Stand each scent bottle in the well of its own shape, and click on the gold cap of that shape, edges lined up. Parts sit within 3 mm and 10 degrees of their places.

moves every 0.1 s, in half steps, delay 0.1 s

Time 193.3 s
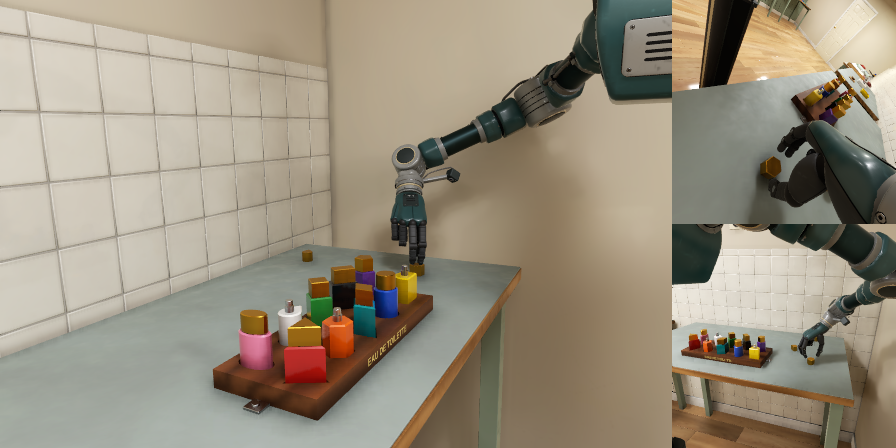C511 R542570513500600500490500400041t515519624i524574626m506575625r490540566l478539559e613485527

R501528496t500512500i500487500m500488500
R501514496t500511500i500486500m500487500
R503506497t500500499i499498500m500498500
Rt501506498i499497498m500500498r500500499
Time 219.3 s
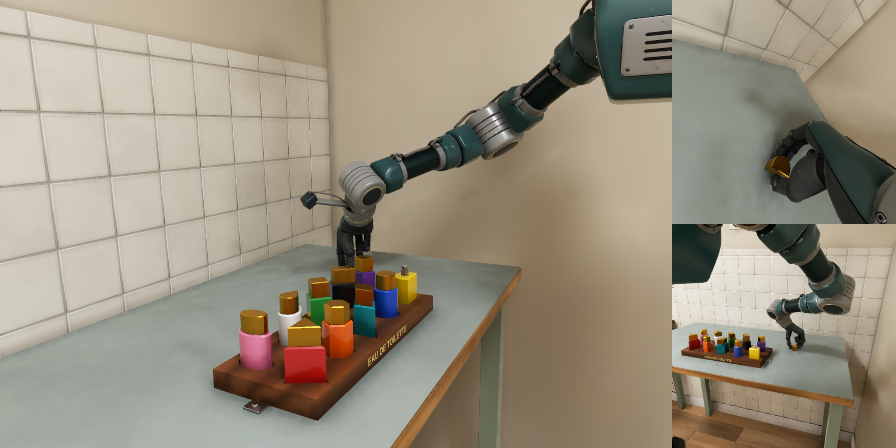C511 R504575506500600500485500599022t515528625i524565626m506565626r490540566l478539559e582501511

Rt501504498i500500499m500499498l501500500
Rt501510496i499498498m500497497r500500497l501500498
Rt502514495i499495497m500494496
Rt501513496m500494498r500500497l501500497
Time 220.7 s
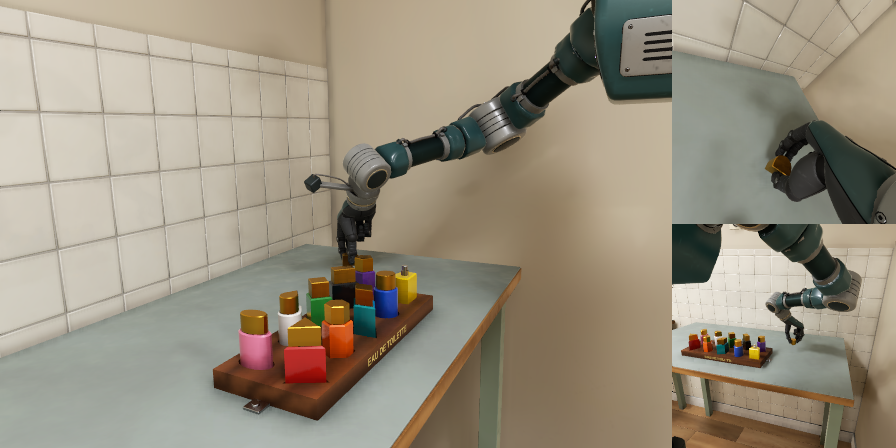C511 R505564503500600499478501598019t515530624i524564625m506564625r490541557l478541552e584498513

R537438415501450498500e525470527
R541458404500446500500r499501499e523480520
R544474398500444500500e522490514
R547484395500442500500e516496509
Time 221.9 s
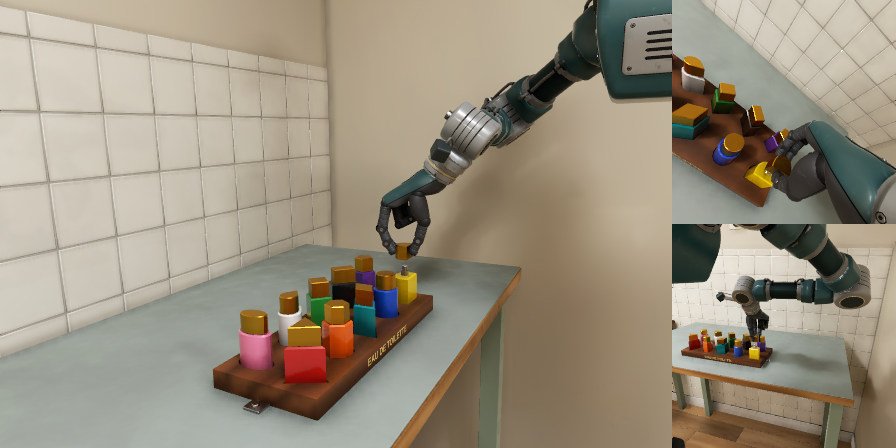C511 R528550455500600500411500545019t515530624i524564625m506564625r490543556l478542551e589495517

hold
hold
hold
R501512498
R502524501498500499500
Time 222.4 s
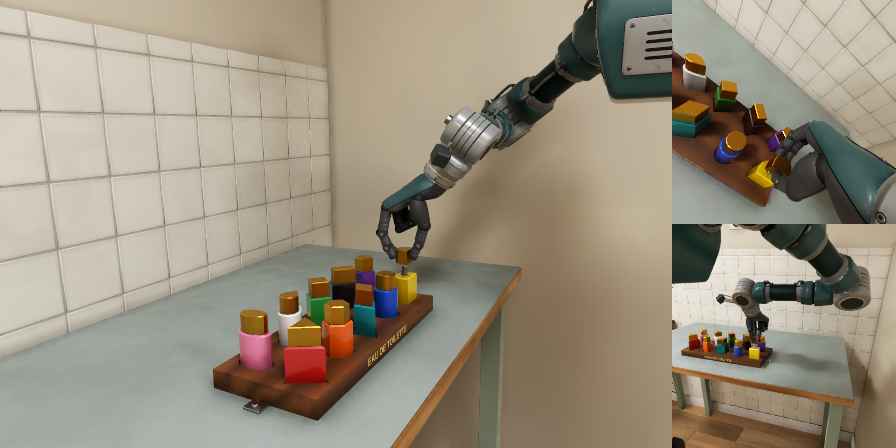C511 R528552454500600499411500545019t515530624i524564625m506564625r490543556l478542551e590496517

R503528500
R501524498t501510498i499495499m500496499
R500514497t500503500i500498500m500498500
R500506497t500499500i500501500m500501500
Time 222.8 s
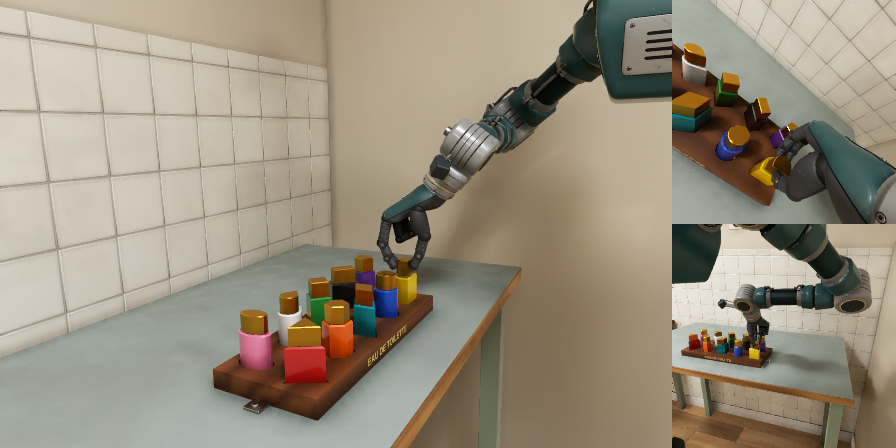C511 R528557455500600498411501545019t515529624i524564625m506564625r490543556l478542551e591498517

R501502498t500499500
R501498498t500499500i500502500m500502500
R503486497t500498500i500503500m500503500
R501476496t500496500i500504500m500504500
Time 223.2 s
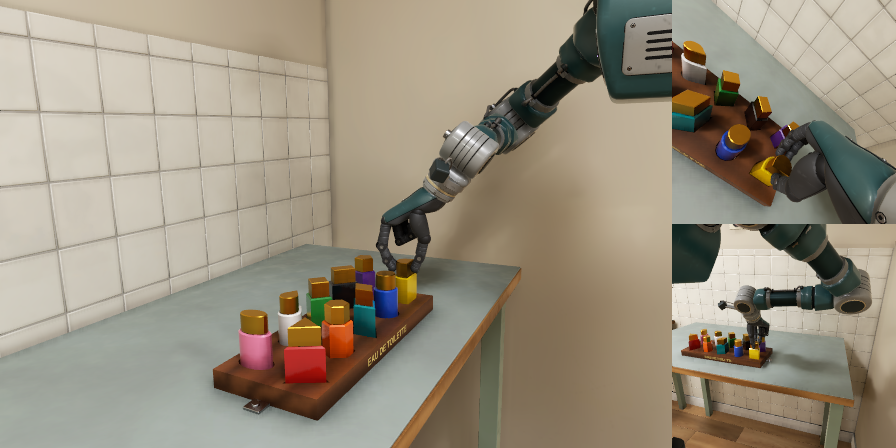C511 R528557455501600498411501545023t515527624i524565625m506565625r490543556l478542551e591498517

R501472496m500504500r500500501l500500501e495484509
R500476497i500502500m500503500r500500503l500499504
R500484497i500502500m500502500r501497505l500499503
Rt500499500r500498506l501498505
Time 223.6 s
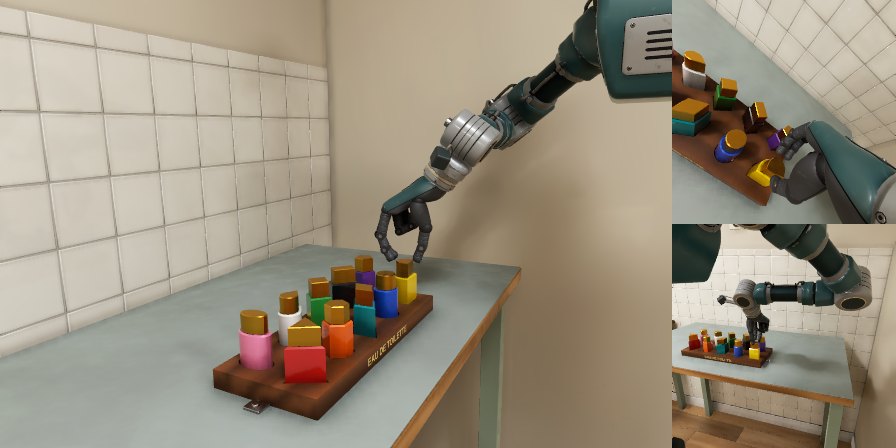C511 R528552455500600498411501545031t515524624i524569625m506570625r490542557l478541552e590496517

Rr500499503l500500503
Rr500500502l500500503
R500500497r500500502l500500502
R493500502
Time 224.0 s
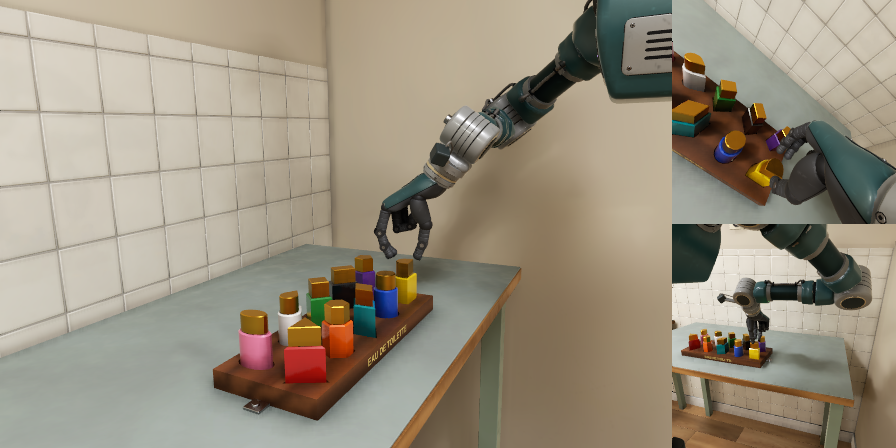C511 R528551455501600498411501545032t515523624i524571625m506571625r490540562l478540557e590496518

R485500505r500500502
R481498507r500500502l501500501
R479500506502500501500r500500502
R486504504
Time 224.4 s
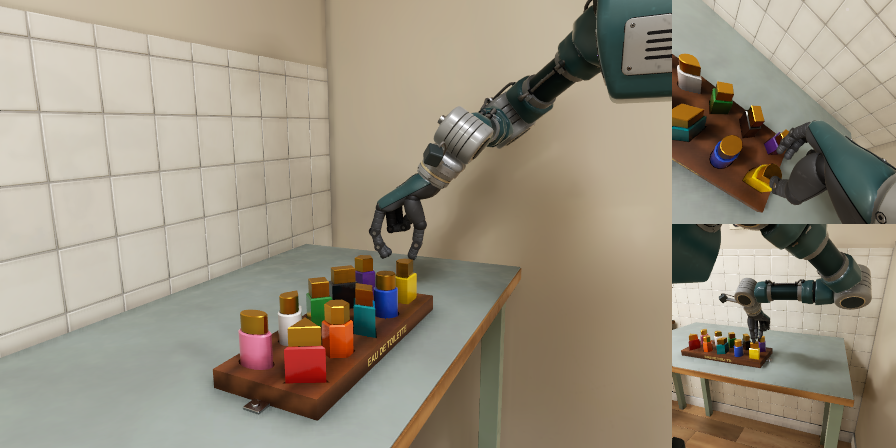C511 R525552456500600498411501545033t515523624i524571625m506571625r490540565l478540558e589495518

R493508502l500499501
R498514499
R501522498
R501532498501500498500
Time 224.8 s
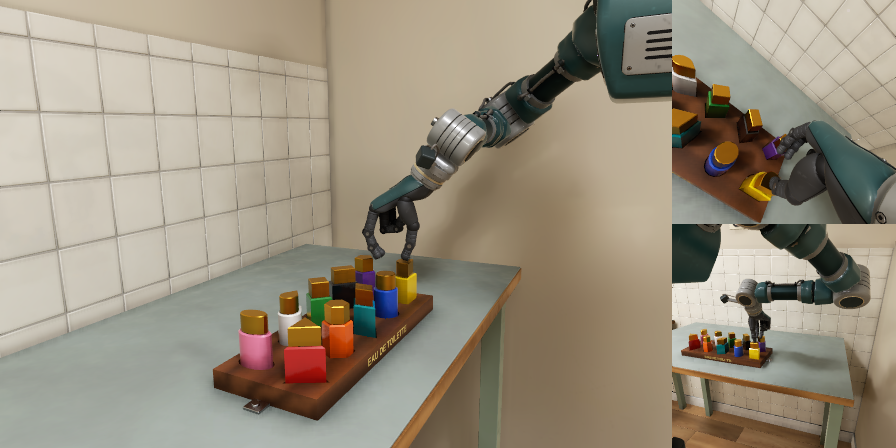C511 R523552457500600499411500545034t514522624i524571625m506571625r490540566l479539560e589495517

R503538500
R504540501t502501501
hold
Rt504500502
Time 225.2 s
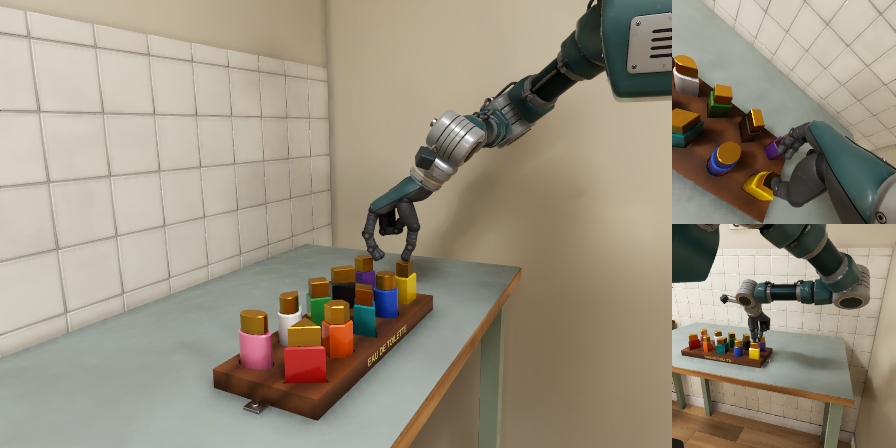C511 R523553456501600498411502545033t513523623i524571625m506571625r490540566l478539560e589496517

hold
R503536503
R503520503t505499502e503504500
R503502503e500496503
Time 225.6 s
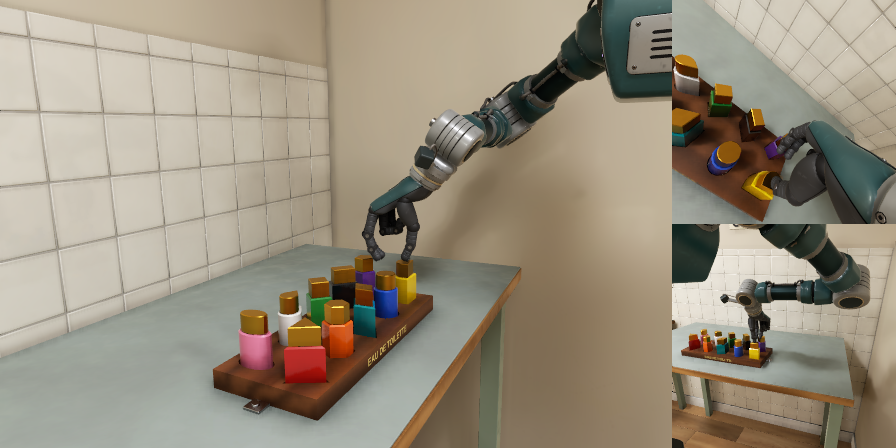C511 R523553457501600498411502545032t513523624i524571625m506571625r490540566l478539560e589496517

R501478498503500503500e500490506
R501454493500494503500t503496501i500503500m500503500e499480510
R502434491500480503500t499492499i500509500m500509500e503460521
R504430493499468502500t498487499i500514500m500514500
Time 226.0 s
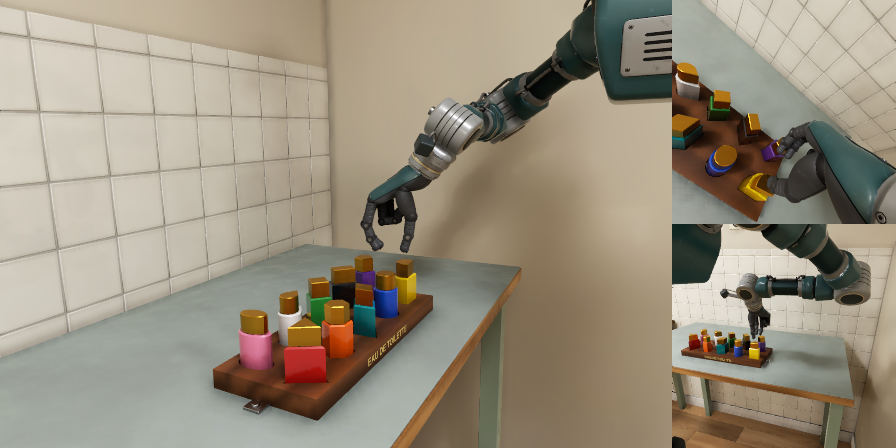C511 R523547457501600498409502542036t518521625i524573625m506572625r490540566l478539560e588493518

R501438496500466500500t497484499i500516500m500516500
R500454497500472500500
R498476496500482500500
R501496496500492500500
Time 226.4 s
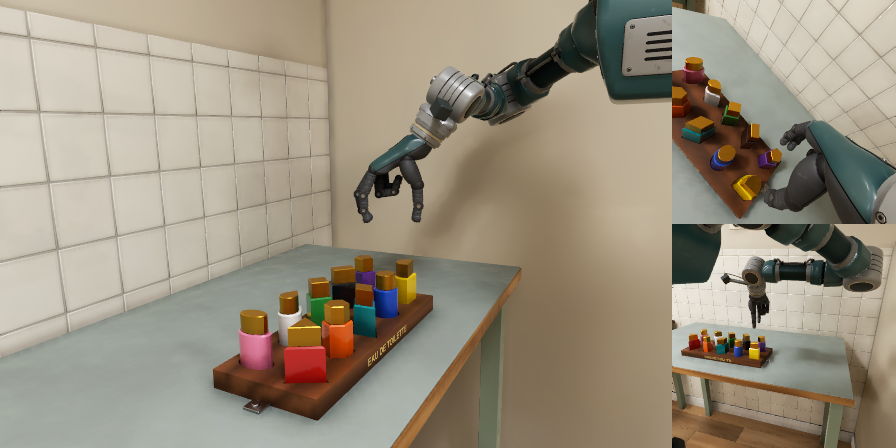C511 R523535456501600498402502521070t515505624i524589625m506589625r490540566l478539560e590484523

R503504497500496500500
hold
hold
R500500497
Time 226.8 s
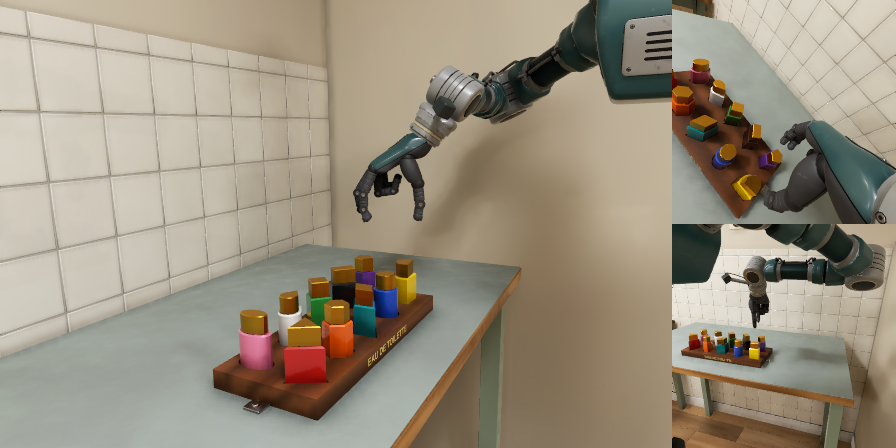C511 R523535456501600498402502518072t515503624i524590625m506590625r490540566l478539560e591483524

hold
hold
hold
R500502497
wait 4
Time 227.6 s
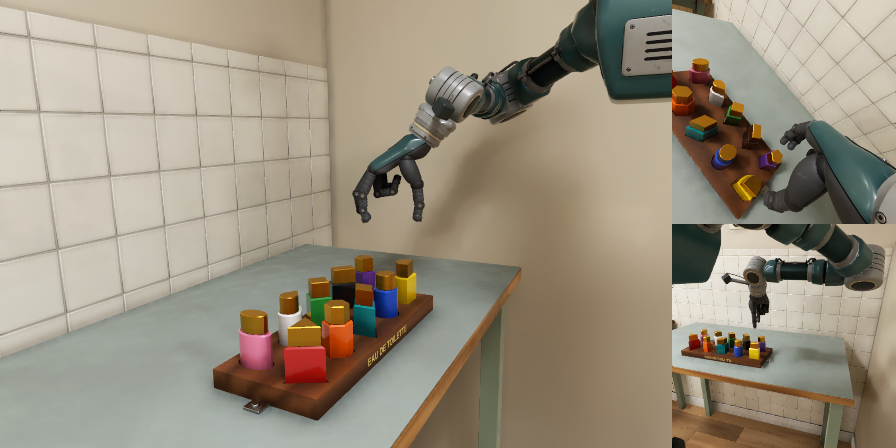C511 R523536456501600498402502518072t515503624i524590625m506590625r490540566l478539560e591483524

hold
hold
hold
hold
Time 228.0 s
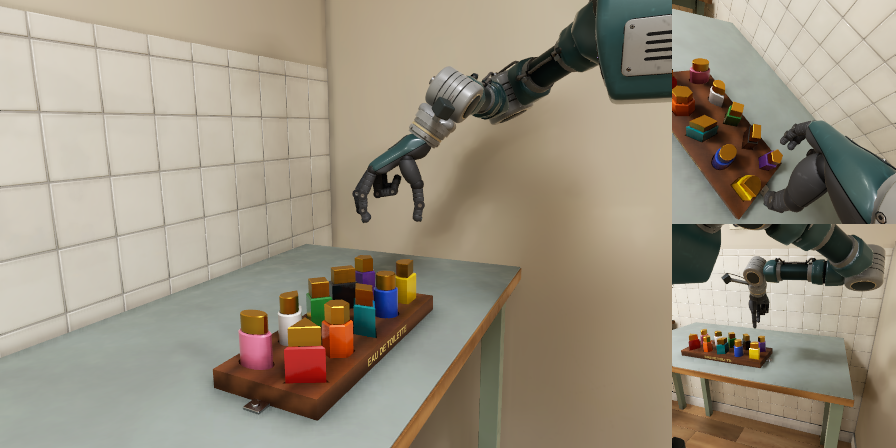C511 R523536456501600498402502518072t515503624i524590625m506590625r490540566l478539560e591483524

hold
hold
hold
hold
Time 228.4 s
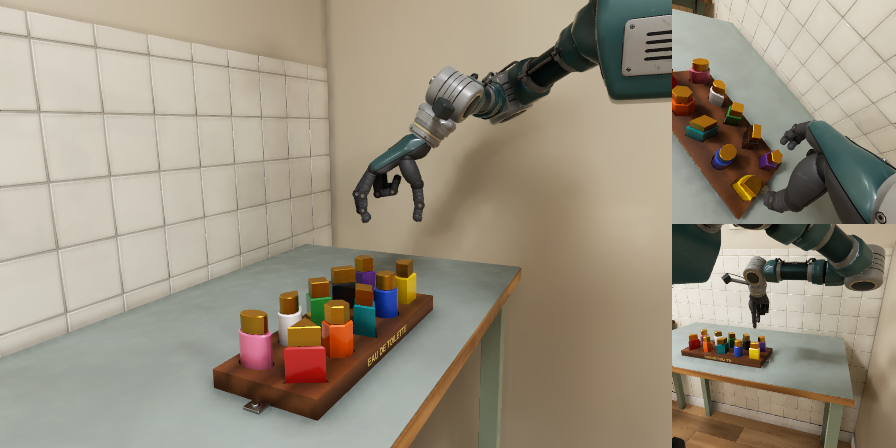C511 R523536456501600498402502518072t515503624i524590625m506590625r490540566l478539560e591483524

done
